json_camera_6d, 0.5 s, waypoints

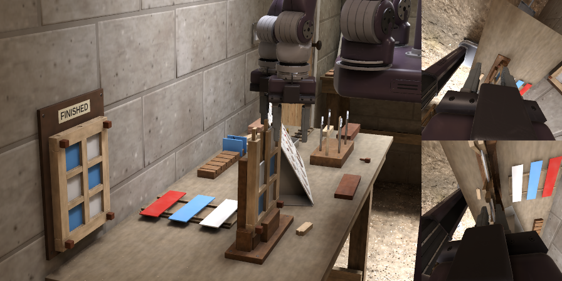R 149 -53 1655, -1 96 28, -93 -11 36, 19. L 168 -11 1389, 0 96 28, -99 -4 15, 47. Base. Camera 710, 1 -96 -27
{"right": {"position": [0.149, -0.053, 1.655], "rotation": [-0.380, 0.255, -0.889, -0.925, -0.112, 0.363], "gripper": 0.019}, "left": {"position": [0.168, -0.011, 1.389], "rotation": [-0.152, 0.272, -0.950, -0.988, -0.043, 0.146], "gripper": 0.047}, "base": [0.000, 0.000, 0.000]}

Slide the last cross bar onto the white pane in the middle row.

{"right": {"position": [0.121, -0.115, 1.701], "rotation": [-0.611, 0.219, -0.760, -0.791, -0.178, 0.585], "gripper": 0.027}, "left": {"position": [0.193, 0.107, 1.423], "rotation": [-0.329, 0.258, -0.909, -0.944, -0.095, 0.315], "gripper": 0.048}, "base": [0.000, 0.000, 0.000]}
